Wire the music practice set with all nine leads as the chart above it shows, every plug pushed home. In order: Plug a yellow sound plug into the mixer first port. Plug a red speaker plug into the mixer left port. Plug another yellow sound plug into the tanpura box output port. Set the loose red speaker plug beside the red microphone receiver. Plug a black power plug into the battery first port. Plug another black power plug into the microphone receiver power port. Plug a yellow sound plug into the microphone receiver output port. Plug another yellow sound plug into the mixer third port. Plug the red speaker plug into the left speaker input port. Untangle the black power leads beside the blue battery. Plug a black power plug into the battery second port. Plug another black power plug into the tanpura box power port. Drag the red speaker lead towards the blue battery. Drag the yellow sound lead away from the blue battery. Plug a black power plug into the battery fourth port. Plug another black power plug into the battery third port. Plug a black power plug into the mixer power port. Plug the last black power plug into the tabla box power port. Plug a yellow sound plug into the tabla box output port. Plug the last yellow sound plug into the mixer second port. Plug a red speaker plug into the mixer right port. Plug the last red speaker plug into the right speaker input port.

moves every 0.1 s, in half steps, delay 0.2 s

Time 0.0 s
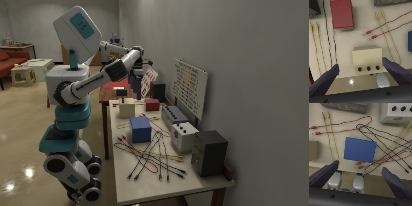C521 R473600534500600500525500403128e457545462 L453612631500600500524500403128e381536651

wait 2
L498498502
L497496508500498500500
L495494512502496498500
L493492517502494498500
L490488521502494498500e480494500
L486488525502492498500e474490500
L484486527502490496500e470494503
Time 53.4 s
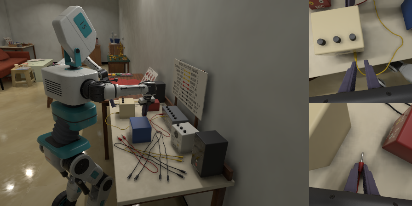C521 R481673621486597522585500552013e492586534 L421647603526597505519500402023e345552636

R519454506500520500500 L500472500
R541456514500544500500 L498472500
R558470521500562500500 L500480500
R566490524500572500500e489486515
R568508524500574498500e486494521
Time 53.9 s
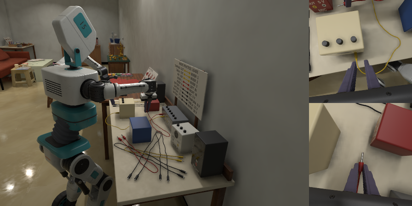C521 R488663623492597525595500530013e493582533 L422641603526597505519500402023e343550636

R570516522500574498500e481504530
R556526517500560500500e479510530
R533534511502536500500
R514528505502516498500
R506514501
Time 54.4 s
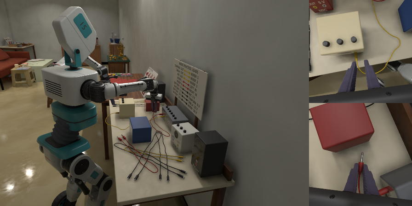C521 R505668629508597524594501467013e488583541 L422641603525597505519500402023e343550635

hold
R500500500500500500500
hold
R500506500
R500514500
R498516500
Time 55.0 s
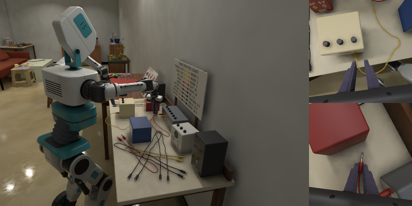C521 R506670629509597524594500465013e488584541 L422641603526597505519500402023e343550635

hold
hold
hold
R500500500500500500513
hold
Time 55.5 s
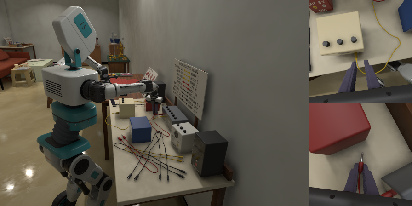C521 R506673629509597524594500465013e487586542 L422641603526597505519500402023e343550635

hold
hold
R498488498 L495498508500490500500
R494464499 L484498524500476500500
R479436494502500500500 L468498543500456500500e472484498
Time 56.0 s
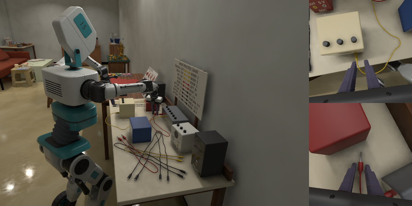C521 R505672629509597524594500465026e488585541 L421641604525597505522500402023e343550635

R455416486504500500500 L452498565500434500500
R438410479506500497500 L441494578500420500500
R426412476506500497500e513434465 L435496580500414502500
R421416475504500500500 L435496582500412502500
R423422475504500500500 L435496582502412500500e463490495
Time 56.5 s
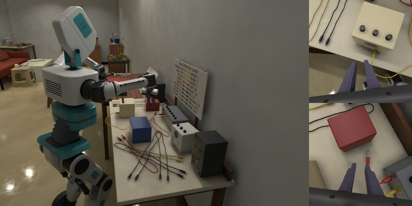C521 R495653626511595528594500465026e492574534 L410640619519597517569499428023e334547636

R434438480504500500500 L433496580502414500500e469490493
R455458486502500500500 L433494578500414502500e470500499
R473478492 L433494578500412502500e467522509
L434496576500412502500e469532513
R498498500500500500500 L434498576500414500500e469532511
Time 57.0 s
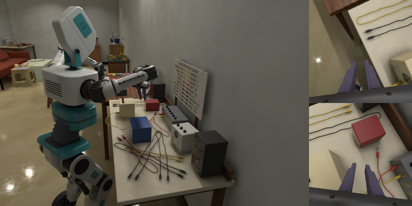C521 R478635620512594532593500465026e492561528 L390638644497597525599500512023e321548636

R500500500 L434496574502414500500e473528508
L434496574502414502500e478522506
L436496572500414502500e483528508
L436496572500414502500
L436496572502414502500
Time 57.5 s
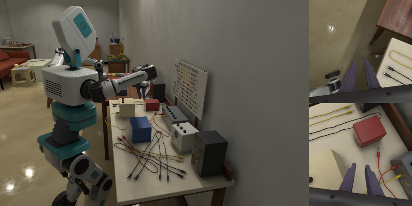C521 R477635620512594532593500464026e492560528 L373637662481597516564500577023e315554638

L438494572502414502500
L440494572502414500500
L442496569502416500500
L446496567502420502500e525512508
L457496556502434502500e529510507
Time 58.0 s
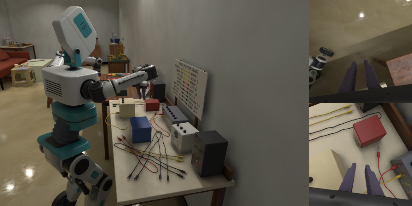C521 R477635620512594532593500465026e492560528 L356636682475597496486501599023e314560640

L469498541502454502500
L482498524502474500500
hold
hold
hold
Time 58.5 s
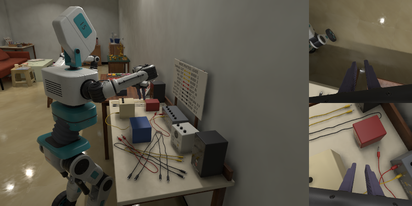C521 R477635620512594532593500465026e492560528 L347635693479597485443501582023e319564641

hold
hold
B500500499
B497500492
B492500479
R502498498 L502500500 B485500464
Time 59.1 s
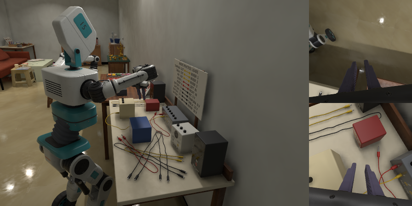C521 R477635620513594532593500464026e492560528 L348635693479597485443500582023e319564641

B480501452
L504498498 B476501441
R500500498 B473502434
B471502430
B471502429
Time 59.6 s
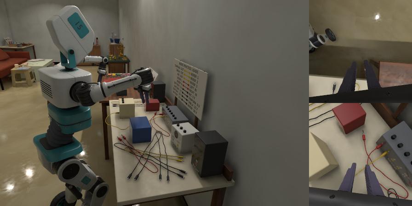C521 R487635592518594529586500449026e486560503 L372635687477597489458500591023e333564641

B472502431
B474502437
B478501446
B483501457
L500502502 B488500470
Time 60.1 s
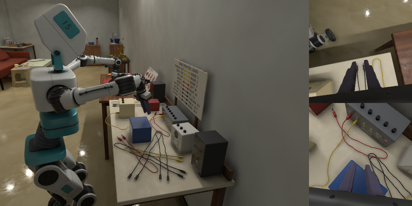C521 R490635545525594524569500427026e463561455 L406635668474597496485500599023e358564634

R500500504 B494500485
R500500504 L496502502
hold
hold
hold
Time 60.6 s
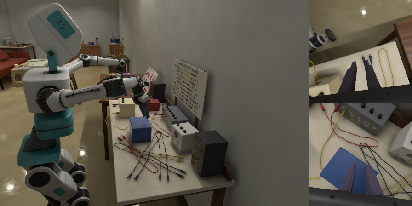C521 R489635536526594522564500423026e457561448 L411636663474597498491500600023e362564632

L500498500
hold
hold
L500504500
L498522504500502500500
L497546508500504500500
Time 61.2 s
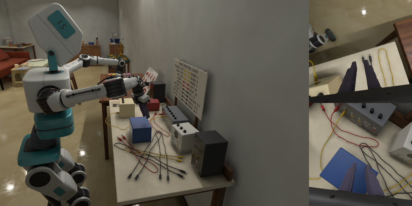C521 R489635536526594522564500423026e457561448 L411635663475597497491500600023e361564632

L497574510
L497590510500502500500
L497578506
L498552502
L500524500
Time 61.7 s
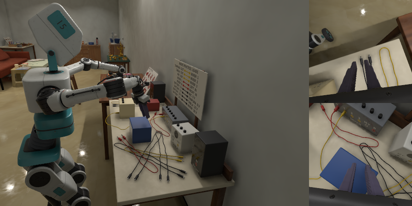C521 R489635536526594522564500423026e457561448 L411653665474597498493500600023e363571633

L502508500
hold
L500500500500502500500
hold
hold
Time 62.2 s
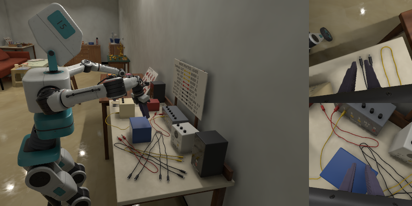C521 R489635536526594522564500423026e457561448 L411658665474597498493500600023e363575633

L500518500500496500500e506504497
L500540500500492500500e512512495
L500554502500490500500e512526495
L500556500500492500500
L500546500
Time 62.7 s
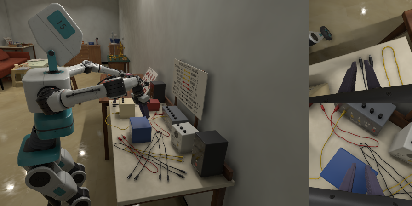C521 R489635536526594522564500423026e457561448 L411665666474597497489500599023e365578632

L500532500502498500500
L500516500
hold
hold
L500500500500500500477
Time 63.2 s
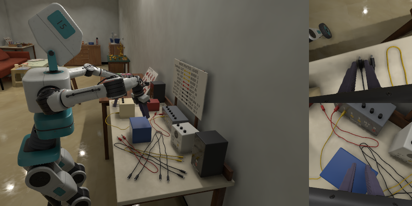C521 R489635536526594522564500423026e457560448 L411672665474597497487500599023e367582632

hold
hold
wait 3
R498502504500500502500 L500496500
R484506522503494512500 L500474500500502500500
R466512545508488523500 L500444500500506500500
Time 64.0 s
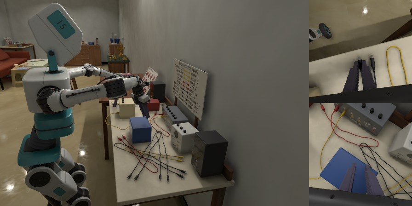C521 R489635536526594522564500423026e457560448 L410672665474597497487500599010e367582632

R448518573512480539500 L499410494498518502500
R438522588512476549500 L497388490498530504500e476436502
R446518575512480541500 L495378488498540504500e474430500
R464512549508486525500 L493374487499546506500e474436496
R482504522505492512500 L495374484501550506500e477442494
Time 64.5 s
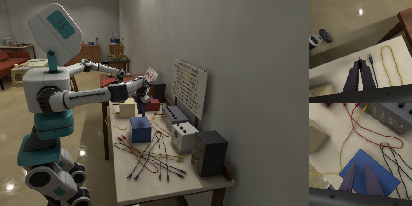C521 R477640553491595531571528435026e459572462 L410651664473596502504500600010e360568633

R495502507 L497376484501552506500e479442490
L496376480501554508500e483444485
L498376476503556508500e484446483
L501378470505556508500e484448481
L505380465507556507500e486450479
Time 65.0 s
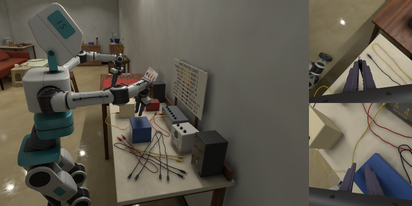C521 R474641557482593533572535440026e459575465 L409620660473595515547500588010e355555631

L508384457507558507500e488450477
L512388449509560507500e490450475
L513392443511562507500e487444467
L516396436511562507500e484440459
L518398430512560505500e484446459
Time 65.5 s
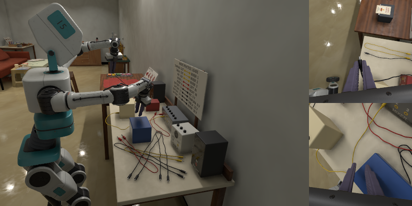C521 R474641557482593533572535440026e459575465 L411584648483591537590499544010e349537623

L524402428512562503500e485456465
L537414420510568501500e491466469
L552432411508572499500e500474474
L572466407504570500500e514486481
L586502408498566500500e531498487
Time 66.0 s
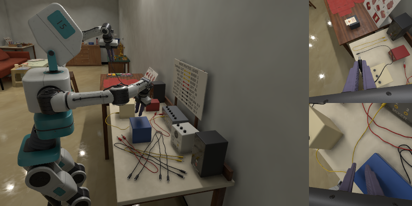C521 R474641557482593533572535440026e459575465 L417559630505586550600500490010e346527615

L593538417492556503500e544510496
R500500500 L594560427490546505500e554518499
L593572436489542507500e562524497
L591576438489540507500
L585580438489538507500
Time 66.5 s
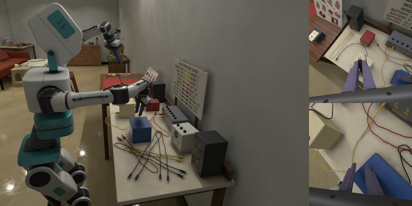C521 R474640557482593533572535440026e459574465 L440562606530587539578501438010e356527612

L577584435491536509500
L560592432493532509500
L544600432495530507500
L522604432495526507500
L502608432495522507500
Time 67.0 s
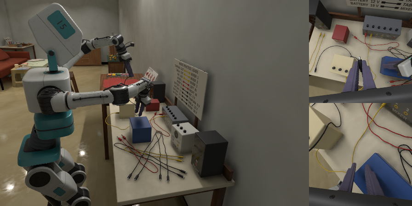C521 R474641557482593533572535440026e459575465 L462587586532593518549501413010e377539609

L484608435497516506500e521532506
L468606439496512504500e514524505
L460604439496508504500
L459604441498508504500
L458604439498508504500
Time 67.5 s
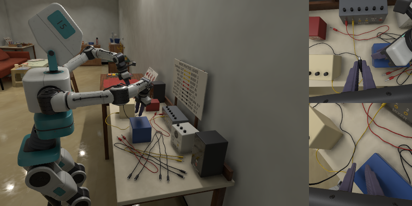C521 R474641557482593533572535440026e459574465 L460613569529595511534500406010e382546609

L458604439498508504500e529530487
L459604441498508504500e532532481
L463604445498508504500e536540477
L476598456498508502500e536546475
L493588470498506502500e530546479
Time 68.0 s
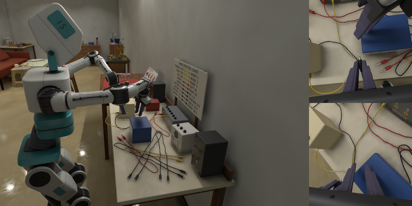C521 R474641557482593533572535440026e459575465 L448645551526596508526500403010e392557605

L513566489
L526542502
L521520506
hold
L500500500
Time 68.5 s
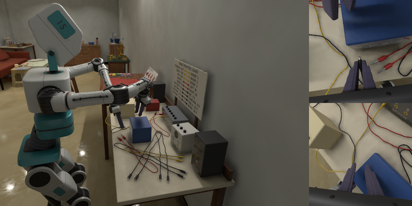C521 R474641557482593533572535440026e459575465 L448663546525597506523500403010e397566601

hold
hold
hold
hold
R500514500 L512500499500498498500
R500528500 L524500498502498496500
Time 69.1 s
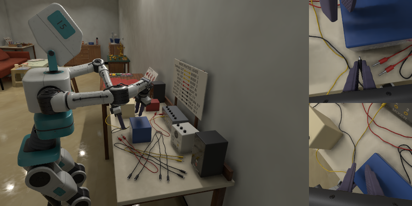C521 R474641557482593533572535440026e459575465 L449664547525597506523500403010e398567601

R500532500 L524500500
R500526500 L520500502
R500530500 L519500506
L521502506
R498530500498500502500 L523500506500500498500
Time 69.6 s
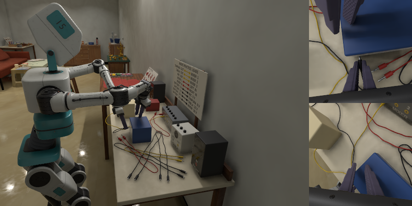C521 R474644557483593534572535440025e459577464 L454664547526596507524501403011e399568599

R496530500 L527502506499500494500
L527502506501500490500
L525502506501500490500
L518500504500500498500
L518500504497500506500e502498496
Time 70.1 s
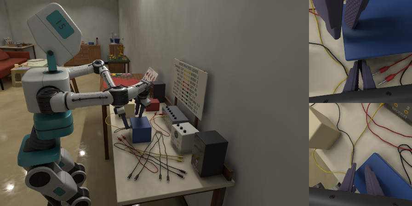C521 R474644557484593533572534439026e459576465 L457664547528596507524500403010e399569599

L518500504498500502500
L518500504501502492500
L518500504501502490500
hold
R496528498
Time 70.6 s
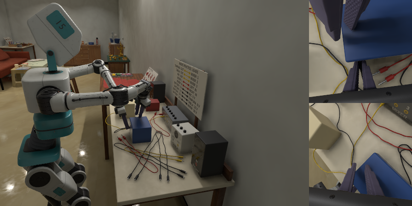C521 R474644557484593533572534439026e459576465 L457664547526596507524501403010e399568598

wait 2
L508500501500500498500
R498528500 L498500498
L496500498498500500500
L496500498
hold
